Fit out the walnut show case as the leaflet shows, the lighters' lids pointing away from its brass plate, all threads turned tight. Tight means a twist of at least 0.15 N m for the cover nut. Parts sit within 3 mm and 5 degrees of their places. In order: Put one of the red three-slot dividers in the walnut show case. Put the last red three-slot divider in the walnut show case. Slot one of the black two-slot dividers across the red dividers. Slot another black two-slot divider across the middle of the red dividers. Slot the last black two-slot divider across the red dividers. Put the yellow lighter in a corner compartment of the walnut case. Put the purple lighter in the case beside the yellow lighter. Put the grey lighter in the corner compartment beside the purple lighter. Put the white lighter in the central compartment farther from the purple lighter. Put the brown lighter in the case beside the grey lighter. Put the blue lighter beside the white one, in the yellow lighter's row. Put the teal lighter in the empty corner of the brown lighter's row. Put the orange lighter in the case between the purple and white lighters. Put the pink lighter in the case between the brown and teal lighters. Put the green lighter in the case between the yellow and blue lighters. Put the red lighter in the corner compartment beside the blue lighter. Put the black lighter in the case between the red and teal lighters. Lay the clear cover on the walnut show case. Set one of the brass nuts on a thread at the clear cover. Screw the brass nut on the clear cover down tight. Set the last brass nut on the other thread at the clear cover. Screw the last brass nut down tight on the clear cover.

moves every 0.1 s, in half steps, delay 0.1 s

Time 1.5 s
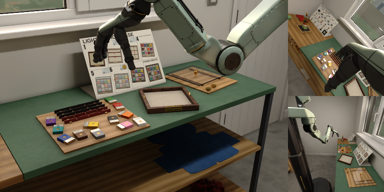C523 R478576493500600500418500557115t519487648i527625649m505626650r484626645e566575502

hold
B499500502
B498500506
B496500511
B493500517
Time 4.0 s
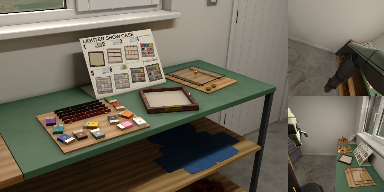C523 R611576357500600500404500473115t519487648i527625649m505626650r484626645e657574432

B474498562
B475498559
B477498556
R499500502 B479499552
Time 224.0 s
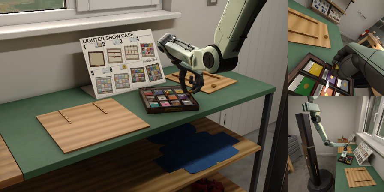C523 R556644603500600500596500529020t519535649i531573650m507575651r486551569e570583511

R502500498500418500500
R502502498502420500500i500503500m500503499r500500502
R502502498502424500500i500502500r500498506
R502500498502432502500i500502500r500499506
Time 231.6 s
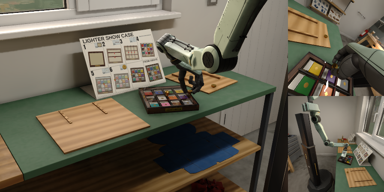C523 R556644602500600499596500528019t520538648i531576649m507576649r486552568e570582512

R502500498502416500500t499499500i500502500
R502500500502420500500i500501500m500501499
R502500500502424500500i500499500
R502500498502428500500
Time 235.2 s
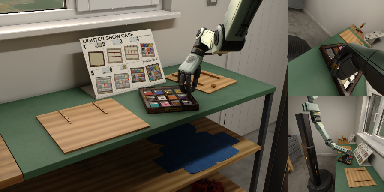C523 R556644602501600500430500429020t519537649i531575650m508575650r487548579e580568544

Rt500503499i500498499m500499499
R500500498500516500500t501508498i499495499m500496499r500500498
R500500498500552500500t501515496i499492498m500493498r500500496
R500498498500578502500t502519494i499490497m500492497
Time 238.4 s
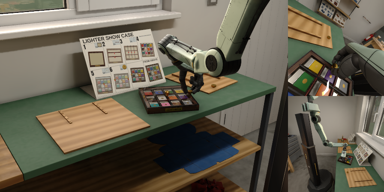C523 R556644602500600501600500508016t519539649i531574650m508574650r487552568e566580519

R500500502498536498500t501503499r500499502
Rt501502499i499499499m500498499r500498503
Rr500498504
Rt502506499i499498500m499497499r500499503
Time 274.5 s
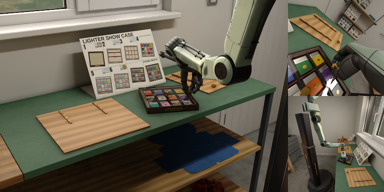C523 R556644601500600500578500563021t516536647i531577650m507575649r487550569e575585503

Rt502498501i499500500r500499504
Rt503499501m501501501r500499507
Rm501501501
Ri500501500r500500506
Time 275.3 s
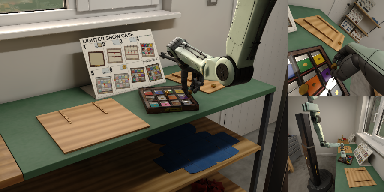C523 R556645601500600500576500565026t519534648i531579650m508578650r487549579e576585502

R498500500502502500500i500495500m500495500
Rt500503500i500496500
Rt500501500i500499500m500499500
R500500500498502500500t502515496i499493498m500493497r500500498
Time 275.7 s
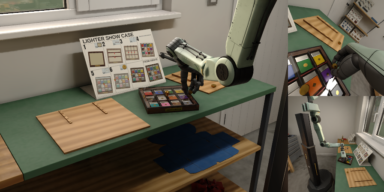C523 R556645602500600501577499564018t519537649i531575650m508574650r487549580e575585502

R500500500498522500500t503527490i498487495m499487493r500500496
R500500500500548500500t504531487i498485494m499485492
R498498502500562500500t503524492i498488496m499488495r500500496
R500498502500566500500t504523492i497488496m500489496r500500497
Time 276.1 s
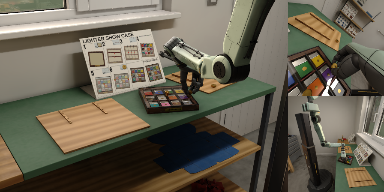C523 R556645601500600501592500538013t517541647i532573649m507572648r487549576e571583510

R500498502500548500500t506527490i496485495m500487495r500500497
R502498502498522500500t508528489m500486494r500501497
Rt508526490i497486495m500487494r500501497
Rt509525491i497487495m500488495r500501497
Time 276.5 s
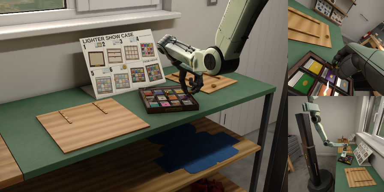C523 R556645602500600500598500517013t516540648i531573650m507571649r487550572e567581516

Rt507521493i498489496m500491496r500501497
R500498500500498500500t503510497i499495498m500496498r500500499
R500498500500494500500t499500500i500500501m499500500r500499502
R500498502500488500500i500501500m500501500
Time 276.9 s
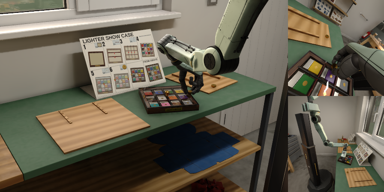C523 R556645602500600500598500519014t516539648i532573649m507572649r487550569e568581516

R500500500500482500500t500499500r500500502
R500500500500474500500i500501499m501501499
R500500500502470500500t500499500i500502500m500502500
R500500500502476500500t500497499i499504500m500504500
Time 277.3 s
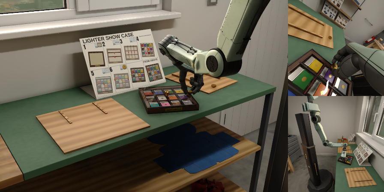C523 R556644602500600500593500537019t516537648i532575649m507574649r487550572e570583511

R500500500500486500500t500497499m500504500
R500500500500494500500i500502500m500502500
Rt502498500m500501500r500499503
Rt503499501m501501500r500499505
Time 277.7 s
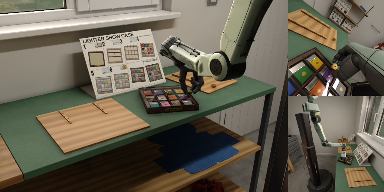C523 R556644602500600500590500543025t516534647i531578650m507578649r487549572e571583509

Rr500499506
Rt502498501i499500500m501501501r500500505
Rt501502501i499497501m500497501
R502502498500498500500t501504500i499496500
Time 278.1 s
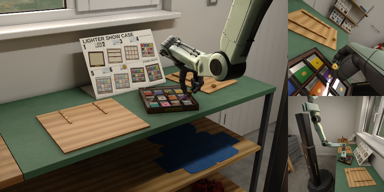C523 R556644602500600500590500543027t519533648i531578650m508579650r487548579e571583509

Ri500495500m500495500
Rt500505500i500496500m500496500
R500498500500502500500i500499500
Rt500501499i500498499m500499499
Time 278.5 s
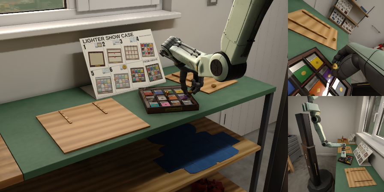C523 R556645602500600500590500544019t520537649i531575651m508574650r487549579e572584509

R498500500500522500500t501514495i499492497m500493496r500500498
R500500500500548500500t503523492i498487496m499489495r500500496
R500500502498564500500
R500498502498566500500t505526491i497486495m499488495r500500497
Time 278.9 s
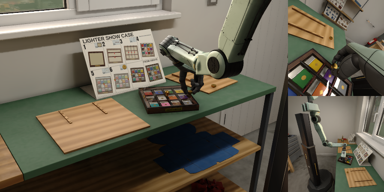C523 R556645602500600501598500521014t518539648i531573650m507571649r487549577e567580517

R500498500498548500500t507530488i497485494m500488494r500500497
Ri497485494m500487494r500500497
R502498498500504500500t509528490m500488495r500500497
Rt510526490i497487495r500501497
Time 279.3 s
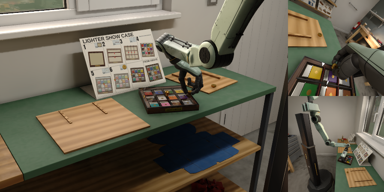C523 R556645602500600500600500493013t515540647i531572649m507571649r487549573e564578523

Rt509522492i497489496m500490496r500501497
R500498500500494500500t504510497i499495498m500496498r500500499
R500498500500482500500t499500500i500499500m500500499r500499502
R500498498500476500500t499500500i500501500m500501500
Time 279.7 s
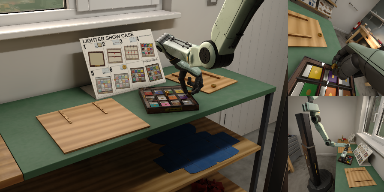C523 R556645602500600500600500500015t516538648i532573650m507572649r487549571e565578522

R500498500500476500500t499500500
R500498500500482500500t500500499i500501500m500501500
Rt500499500i500501500m500502500
Rt501495500i500505500m500506500r500500501
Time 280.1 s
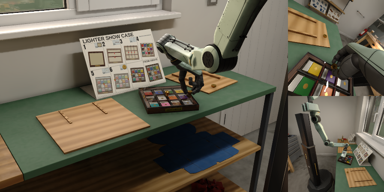C523 R556644602500600500599500513018t515537648i532575650m507574649r487549572e567580518

Rt503493500i499507499m500508500r500500504
Rt503495501i499505500r500500505
Rt503498501m501503501r500500505
R502484500500498500500
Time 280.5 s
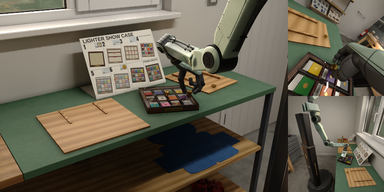C523 R556644602500600500599500513032t518531648i531581650m507582649r487548577e567580518

R506460503500494500500t501499500i500501500m501501500r500500502
R524458519500474500500t501499500
R547474541500448500500r500500501
R560486551500434500500
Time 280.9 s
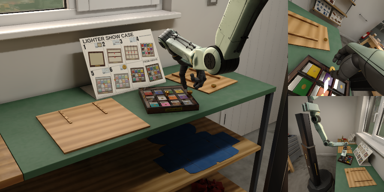C523 R561637606500600500594500533033t519530649i531582650m508582649r487548579e571582514

R561490553500432500500
R558494552502436500500
R554498548504438500500
R551500544504442500500
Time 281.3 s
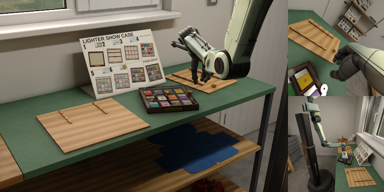C523 R574636618500600499567501574033t519530649i531582650m508583649r487548580e578584510

R549502543502446500500
R547502541502448500500
R545504541502448502500
R545506539502450502500
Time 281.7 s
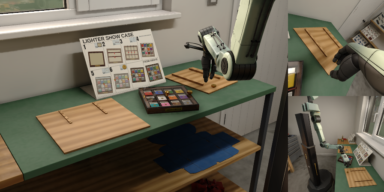C523 R583636626500600499537501593033t519530649i531582650m508583649r487548580e583584512

R545508537502452500500
R543510537502454500500
R536516534502460502500
R531520527502466502500
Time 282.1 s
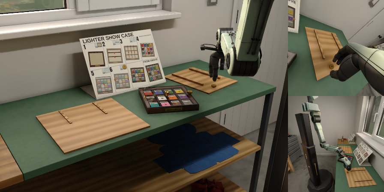C523 R592638634500600499502501600033t519530649i531582650m508583649r487548580e588581520

R520526516502480500500
R507528505
R500520498
hold
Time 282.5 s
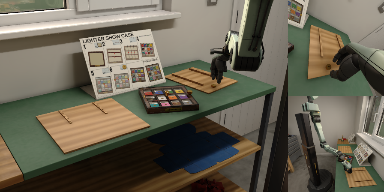C523 R596644637500600500490500599033t519530649i531582650m508583649r487548580e590580522

hold
hold
R490504501
R480510500
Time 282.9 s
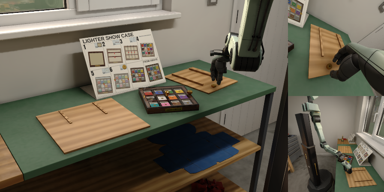C523 R595644637500600500490500600033t519530649i531582650m508583649r487548580e590580522

R482514500
R490516499500500502500
R498518498
R500518500
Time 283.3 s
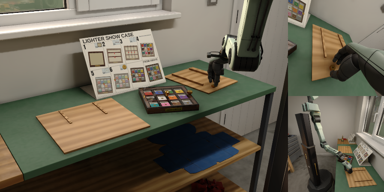C523 R592648637499600500490500600033t519530649i531582650m508583649r487548580e589580522

R500512500
R500508500
hold
hold
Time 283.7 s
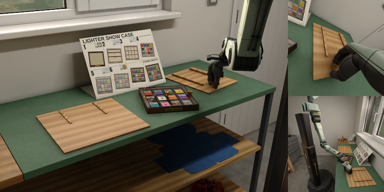C523 R592650637499600500490500600033t519530649i531582650m508583649r487548580e589580523

Rt500502500i500499500m500499500
Rt500505500i500496500m500496500
Rt500505500
Rt500505500i500496500m500496500
Rt500504500i500495500m500496500
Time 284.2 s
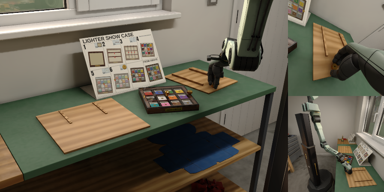C523 R592650637499600500490500600025t520534649i531579650m508579649r487548580e589580523

Rt500504500m500496500
Rt500501500i499500500m499500500
Rt501509498i499497499m499497499r500500498
Rt502518494i499492497m499493497r500500496
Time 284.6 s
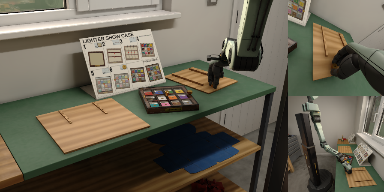C523 R592650637499600500490500600020t520537649i530576650m508576650r487548580e589580523

Rt502524491i499488496m500489495
Rt501521492r500500496
Ri498487496m500489496r500500497
Rt501520493r500500497
